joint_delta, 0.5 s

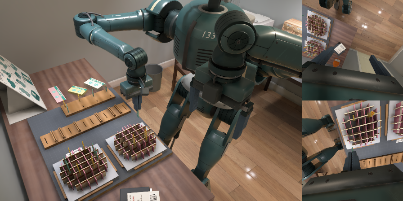R joints 92 30 -94 123 -90 87 12, 332 -67 158, 0 -1 -100, 99 -16 0, 2. L joints 132 58 -104 103 -63 107 -133, 395 284 382, 0 0 -100, 0 100 0, 110. Torso joints 393. Base. Camera 778 477 771, -53 -56 -64, -73 69 0

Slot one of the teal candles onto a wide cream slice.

R484366502387491495521498 L500500500500500499500500 B500500500
